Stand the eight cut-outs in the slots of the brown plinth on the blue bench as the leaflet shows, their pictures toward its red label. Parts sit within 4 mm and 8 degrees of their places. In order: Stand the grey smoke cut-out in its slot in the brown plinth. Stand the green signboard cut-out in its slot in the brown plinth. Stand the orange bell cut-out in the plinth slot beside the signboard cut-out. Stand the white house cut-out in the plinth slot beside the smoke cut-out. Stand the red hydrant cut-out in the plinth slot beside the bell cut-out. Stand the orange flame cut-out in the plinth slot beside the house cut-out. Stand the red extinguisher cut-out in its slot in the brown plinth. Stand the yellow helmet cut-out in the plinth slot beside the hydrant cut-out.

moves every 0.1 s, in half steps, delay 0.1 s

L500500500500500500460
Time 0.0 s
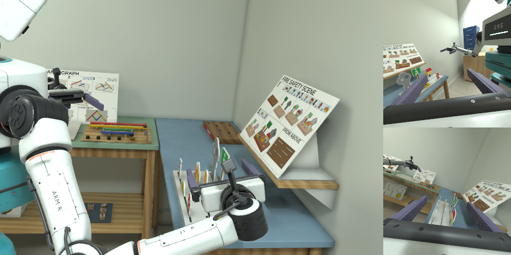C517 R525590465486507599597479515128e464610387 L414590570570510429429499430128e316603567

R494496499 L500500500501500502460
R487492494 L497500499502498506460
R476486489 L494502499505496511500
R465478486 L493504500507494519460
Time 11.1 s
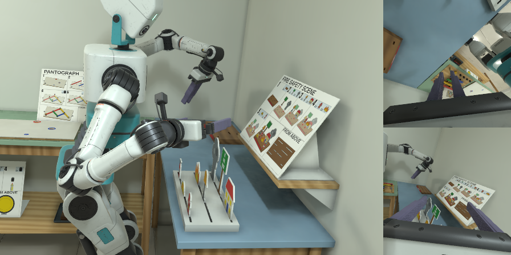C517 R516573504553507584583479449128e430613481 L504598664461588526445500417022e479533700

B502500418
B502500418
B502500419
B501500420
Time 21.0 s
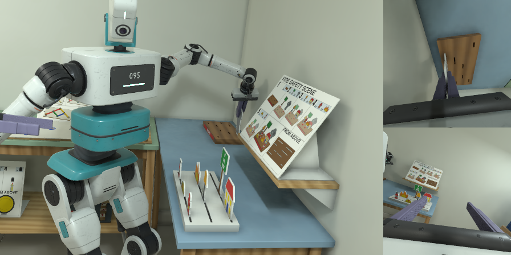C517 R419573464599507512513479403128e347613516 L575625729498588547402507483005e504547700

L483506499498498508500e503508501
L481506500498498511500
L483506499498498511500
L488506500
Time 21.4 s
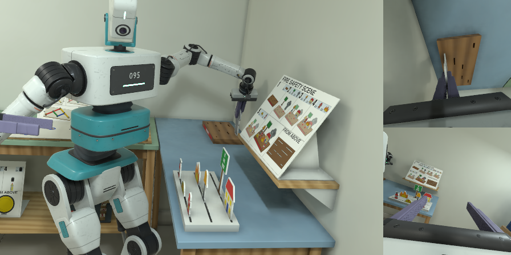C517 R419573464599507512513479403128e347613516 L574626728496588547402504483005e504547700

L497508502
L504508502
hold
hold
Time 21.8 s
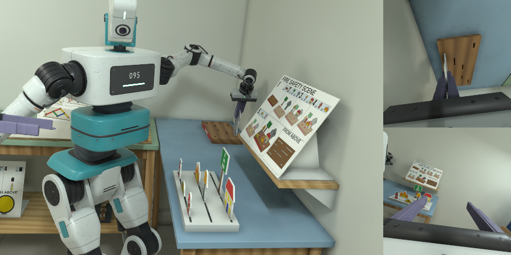C517 R419573464599507512513479403128e347613516 L573627729493589546401501483005e505548699

L500504500
hold
hold
L498504501
L498506501500498500510
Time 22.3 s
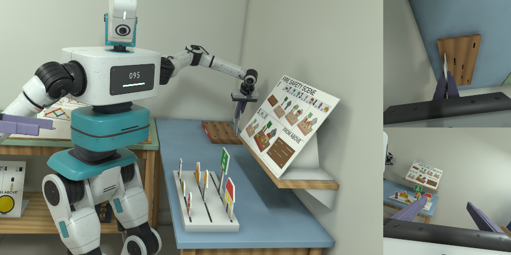C517 R419573464599507512513479403128e347613516 L574627729493589546402501483005e506548699

L498506501500498500508
hold
hold
hold
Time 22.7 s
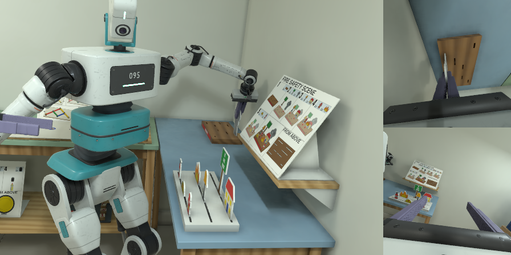C517 R419573464599507512513479403128e347613516 L573627729493589546402501483010e506548699

hold
L502500499500500500509
hold
L500500500
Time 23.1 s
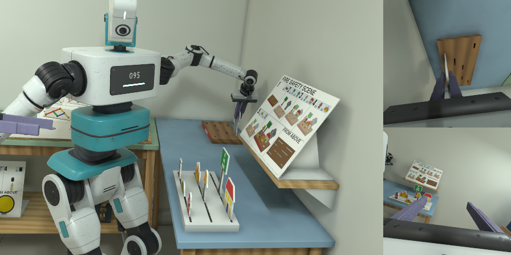C517 R419573464599507512513479403128e347613516 L573628729492589546402501482013e506548699

hold
hold
hold
L500498500500500500510
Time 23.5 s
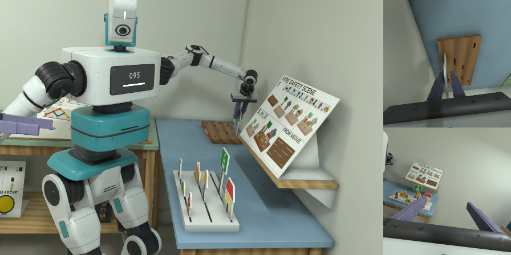C517 R419573464599507512513479403128e347613516 L573628729492589546402501482022e506548699

L500486500
L500472500
L500452496
L499432491
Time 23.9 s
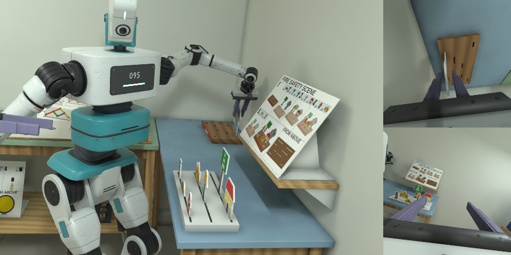C517 R419573464599507512513479403128e347613516 L573623729492589546402501482032e505548699

L499414484e492496503
L497404473498500501500
L494406457496498500500
L490418440493498500490e500476496
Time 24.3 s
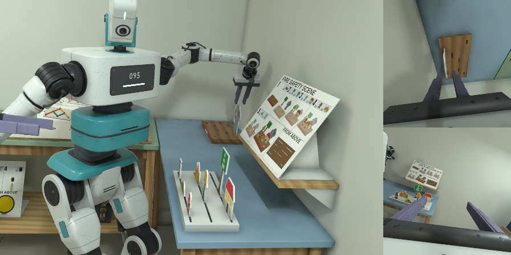C517 R419573464599507512513479403128e347613516 L573604724493589545402501482032e503546700

L486442419486500500500e494462494
L483466402480500498500e488456493
L482494393475500497500e486470497
L481514389472500497500
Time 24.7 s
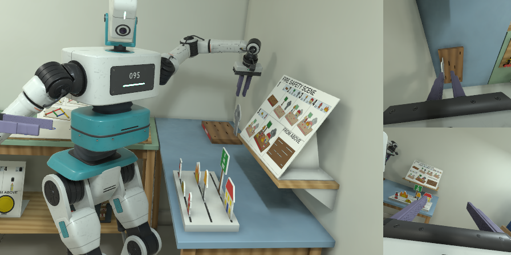C517 R419573464599507512513479403128e347613516 L570592705494594534402501482022e501539699

L481524389469500496500
L480526387467500497500
L479524385467500497500
L479522385470502498500
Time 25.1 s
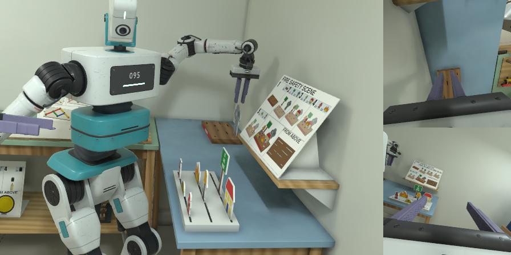C517 R419573464599507512513479403128e347613516 L566597680497599513402500483022e499539700

L476518387473502498500
L476512387476502499500
L474510388480500498500e512516500
L472508390485500498500e521518496
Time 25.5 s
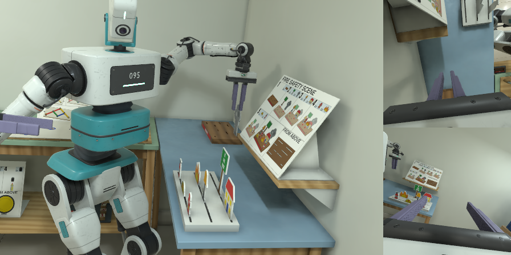C517 R419573464599507512513479403128e347613516 L560600656499600495401498484022e498541701

L470502393490502499500e535522492
L471500395
L473498398503502501500
L473494401509502504500
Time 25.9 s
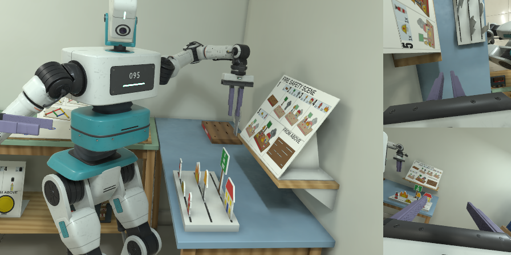C517 R419573464599507512513479403128e347613516 L554601633500600491401499485022e506546698

L477492404512502504500
L480490409515502505500e625580395
L485492429514500503500e590542407
Re500498500 L491492452511500502500e550494437
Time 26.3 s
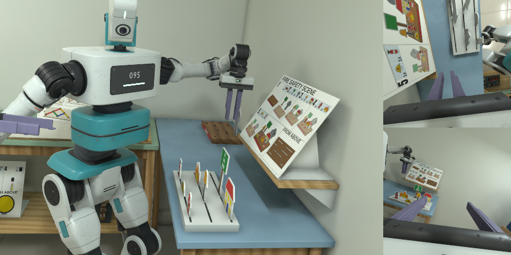C517 R420573464599507512513479403128e348613516 L549599612497600501401498487022e532560681

Re499500498 L492492465508500502500e531474456
Re498500497 L494492468508502502500e526474460
L495494465508502502500e524476456
L493492459511500502500e526466448
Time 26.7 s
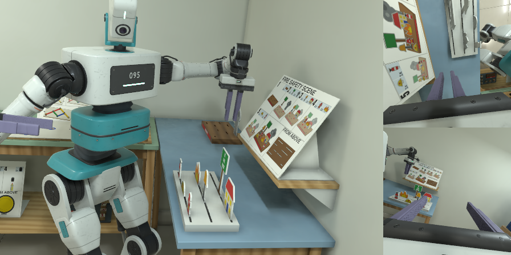C517 R419573464599507512513479403128e347613516 L548597604496600509401497487022e541557669

L491484437519500504500e536444411
L489476415527502504500e537426372
L488474406531502504500e522416356
L489472408532502506500e501414348
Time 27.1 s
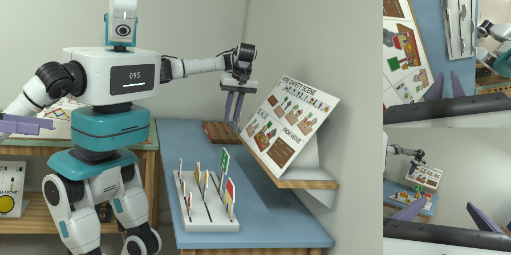C517 R420573464599507512513479403128e347613516 L546593589493596526401496487022e549546649

L492474406531502504500e480420345
L493480403529502505500e458430344
L493494403527500504500e442450342
L493510403521500503500e432476349
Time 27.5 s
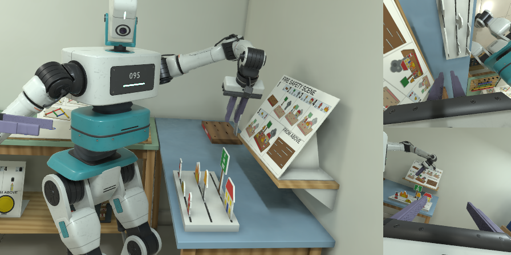C517 R419573464599507512513479403128e347613516 L544588568489587549401496486022e545528614

L494540412514502503500e441516369
L496564427508502502500e456546398
L498576452e477552434
L497574473
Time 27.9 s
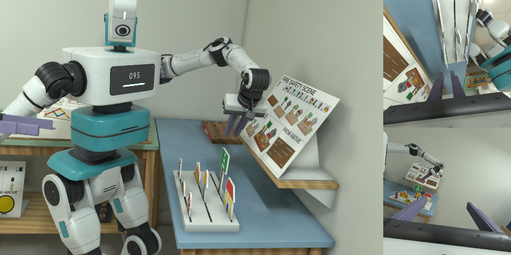C517 R419573464599507512513479403128e347613516 L543597550488581558401496485022e532530584

L498556489
L500534496
L499516498
hold
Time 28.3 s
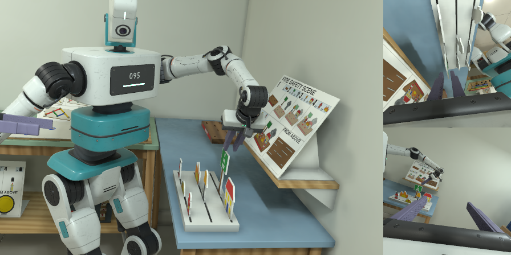C517 R419573464599507512513479403128e347613516 L543607548488581558401496486022e531537580

hold
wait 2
L499508503
L500516504
L498532508
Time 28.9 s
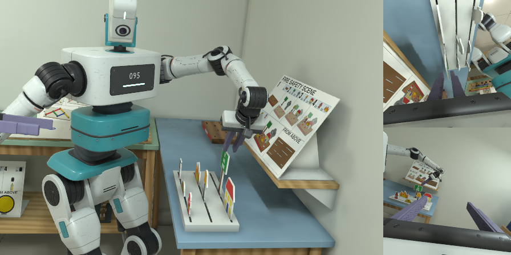C517 R419573464599507512513479403128e347613516 L543608548488581557401496486022e531537580

L496544512
L495552515
L497556514
L497556514
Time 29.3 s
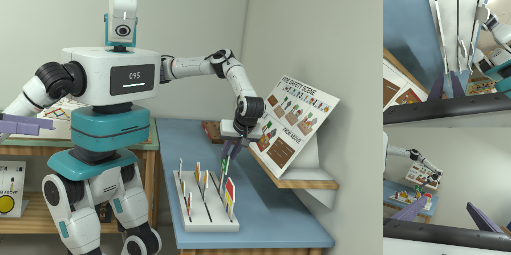C517 R419573464599507512513479403128e347613516 L542617550488581557401495486022e534540582

L496550512
L496536509
L499520506
L499508503
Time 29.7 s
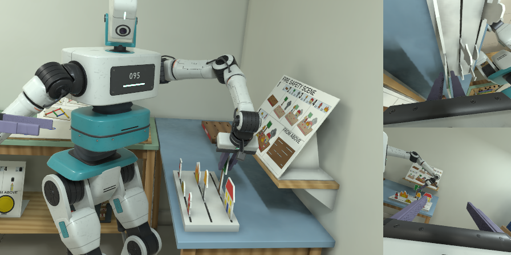C517 R419573464599507512513479403128e347613516 L541627553488581557401495486022e536545583

hold
hold
L500500500500500500478
hold
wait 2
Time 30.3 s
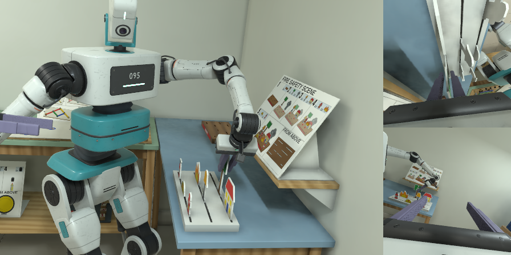C517 R419573464599507512513479403128e347613516 L541629553488581557401496486022e536545583

hold
hold
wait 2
L500488500
L500474500
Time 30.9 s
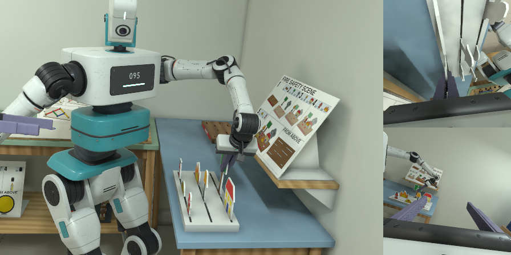C517 R419573464599507512513479403128e347613516 L541628553488581557401496486004e536545583

L499452503
L499438510e498456515
L502430532498500501500
L503432560496500500500
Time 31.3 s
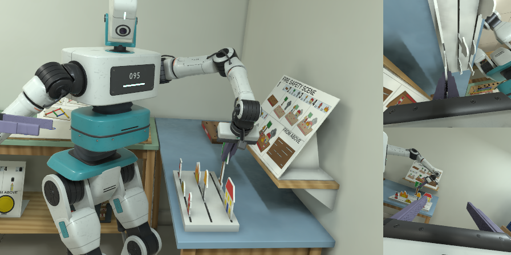C517 R419573464599507512513479403128e347613516 L541617555489581557401496486004e536539585

L505452582490500499500
L505476594485500498500
L504494599481498496500
L503506602479498497500
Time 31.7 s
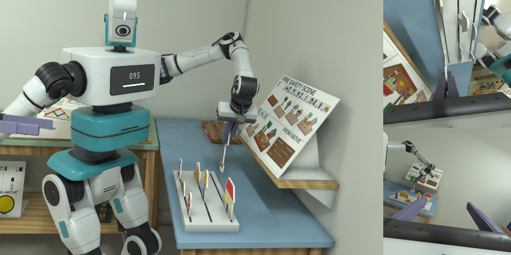C517 R419573464599507512513479403128e347613516 L542608573491587548401496487004e542526607

L503514602476500499500e515514661
L506516598475500497500e508546673
L507516600475500494500e491566672
L507514600478498495500
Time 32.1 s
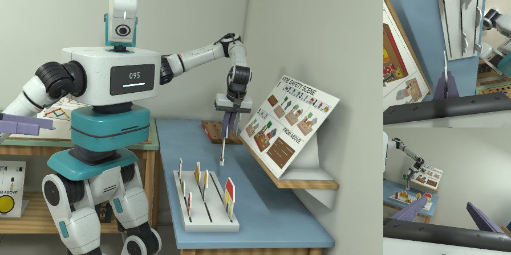C517 R419573464599507512514479403128e347613516 L543611596493595530401497487004e545528644

L507510597479500497500
L509510601482500497500
L509510603486500497500
L510508605492498498500
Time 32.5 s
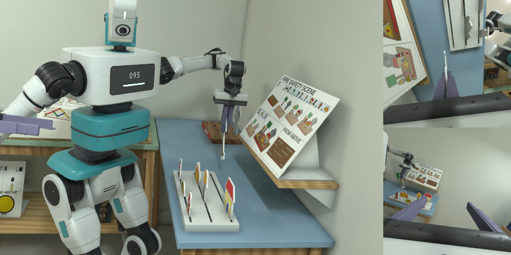C517 R419573464599507512514479403128e347613516 L544614618496599513401498487004e533548679

L513504606497498499500e419586563
L512502608502500499500e417554553
L513500610506500498500e424530541
L515498609507500500500e430508535
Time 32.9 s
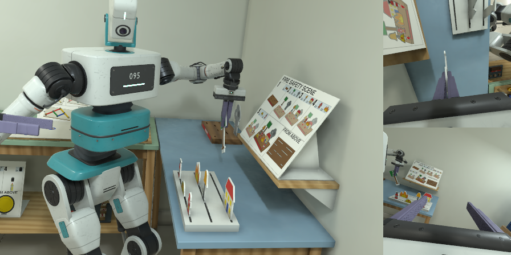C517 R419573464599507512513479403128e347613516 L547614641498600509401499487004e514569695

L516496611508500502500e437492528
L517494612510500501500e442476525
L519492611513500501500e450462522
L518490610514500500500e460454516
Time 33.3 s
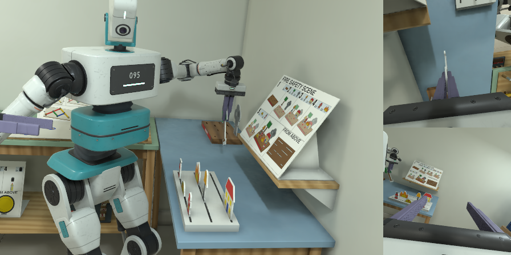C517 R419573464599507512513479403128e347613516 L550614665497599514401499486004e499568702

L519490609514500500500e465446513
Re500496500 L519488611515500502500e469442508
L519488611517500501500e478436502
L520488610520500502500e483434499
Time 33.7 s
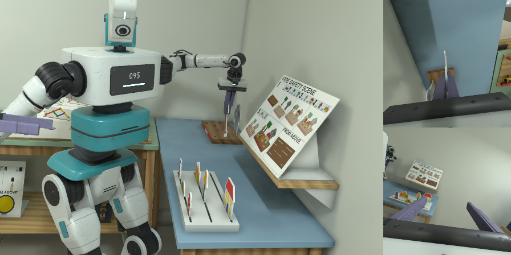C517 R419573464599507512513479403128e347613516 L554611689495597524401499486004e490557705

L519486609520500502500e492444495
L519486609520500502500
L522486609519500500500
L522486609517500501500
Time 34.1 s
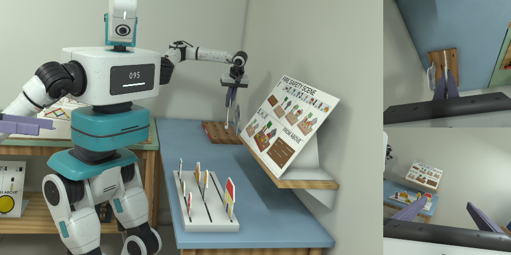C517 R419573464599507512513479403128e347613516 L558608713494592538401500485004e488546704

L520488610518500503500e518494495
L520492610518502503500e521502496
L522496609518502503500e523504495
L522498609517500501500e529504493
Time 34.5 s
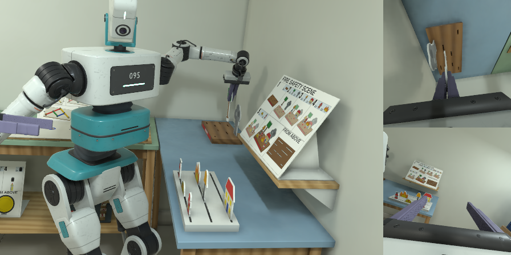C517 R419573464599507512513479403128e347613516 L562605738492587549401499485004e491545703

L523508606514500500500e535508492
L519518601512502500500e538514493
L518530588510502501500e537522491
L515542569e539524490
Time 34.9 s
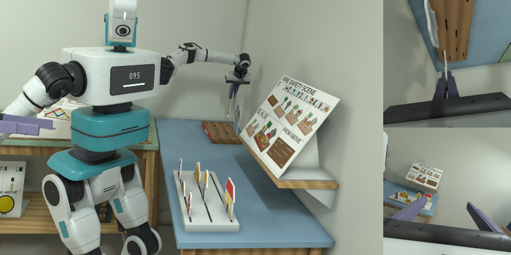C517 R419573464599507512513479403128e347613516 L566608761491582556401499485004e499547702

L512552542
L507554522
L504544507502500499500
L503530501
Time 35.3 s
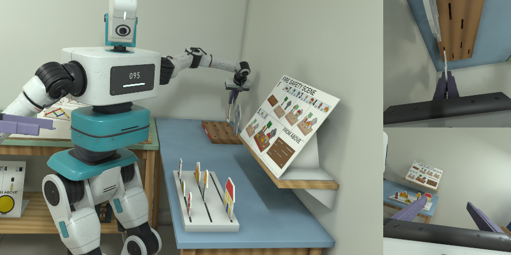C517 R419573464599507512513479403128e347613516 L567618769491581558401500485004e506551700

L502516499
hold
hold
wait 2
L499502498
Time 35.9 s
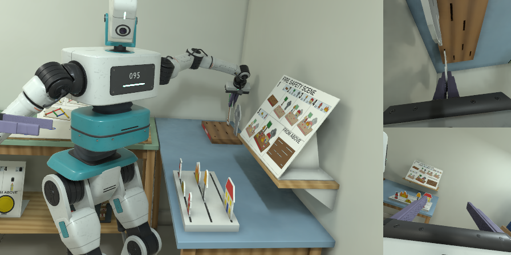C517 R419573464599507512513479403128e347613516 L568621769491581558401500485004e507552699

L501506497
L501508497
L502510499
L500512500
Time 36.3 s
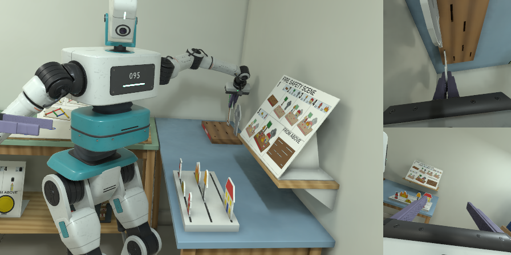C517 R419573464599507512513479403128e347613516 L568623769491581558401500485004e507552699

L500512500
L500512500
L500510500
L500510500
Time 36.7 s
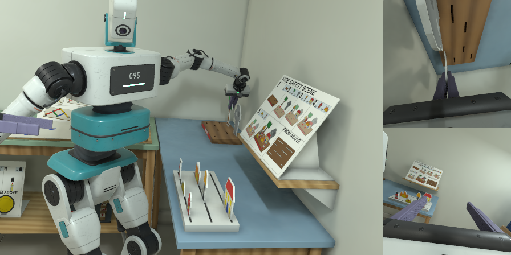C517 R419573464599507512513479403128e347613516 L568625769491581558401500485004e507553699

L500510500
L500510500
L500508500
hold
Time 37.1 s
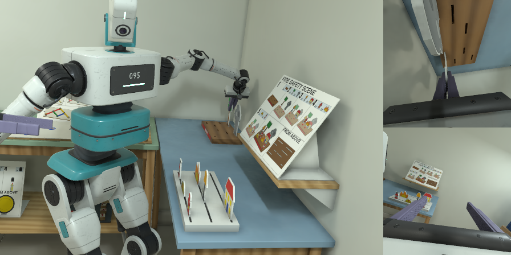C517 R419573464599507512513479403128e347613516 L568627769491581558401500485004e508553699

hold
L500502500500500500510
L500502500500500500508
hold
hold
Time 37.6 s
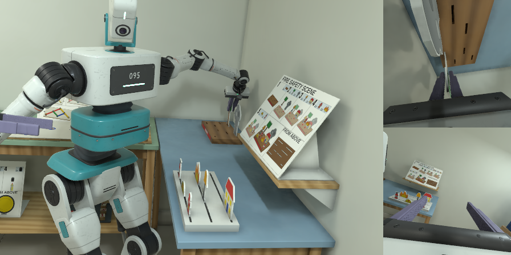C517 R419573464599507512513479403128e347613516 L568628769491581558401500485014e508553699

L500500500500500500510
hold
hold
hold
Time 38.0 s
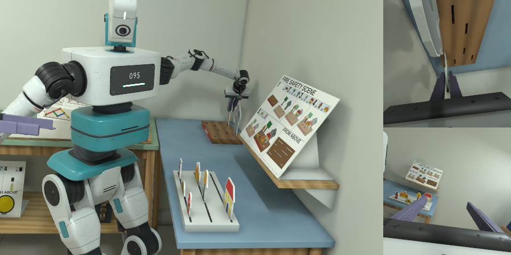C517 R419573464599507512513479403128e347613516 L568628769491581558401500485013e508553699

hold
hold
L500494500500500500510
L500484500
L499466498
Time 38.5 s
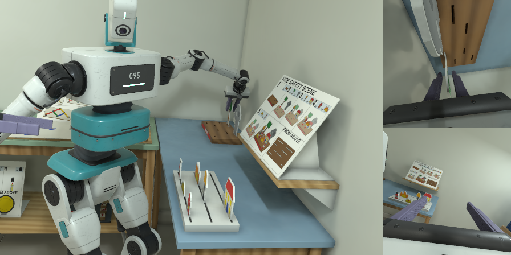C517 R419573464599507512513479403128e347613516 L568627769491581558401500485032e508553699

L498444494
L499424487e479486508
L497410473498500501500
L495410456497500499500
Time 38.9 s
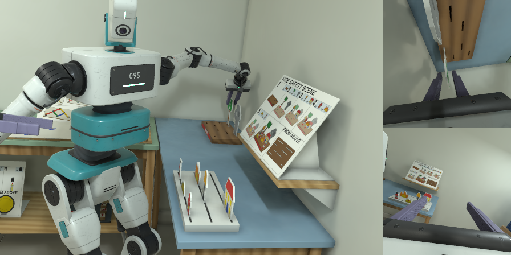C517 R419573464599507512513479403128e347613516 L568615767491581558401500485032e504550700

L495420437496500500500
L493436419493500500490
L491458404489500498500e474492507
L490476395485500498500
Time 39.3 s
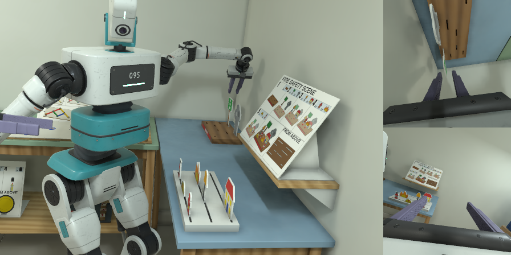C517 R419573464599507512513479403128e347613516 L567598754492583555401500486032e498544701

L491492389483498499500
L490504388480498498500e488486500
L489512386477500498500e486470497
L486518385476500499500e489478498
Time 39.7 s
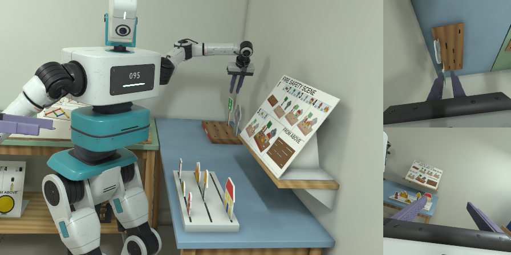C517 R420573464599507512513479403128e347613516 L565595730495589545401501486022e494543702

L488524384476500499500e493482497
L491526385476498499500e494490499
L489524386477498498500
L488524384476500496500
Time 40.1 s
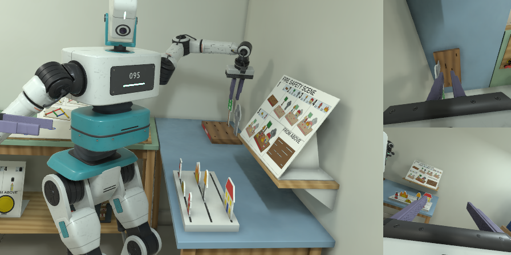C517 R419573464599507512513479403128e347613516 L562599705496595530401501486022e492538702

L486522385477500498500
L485520386477500498500
L485518386480500498500e511518502
L481516389483500499500e517520501
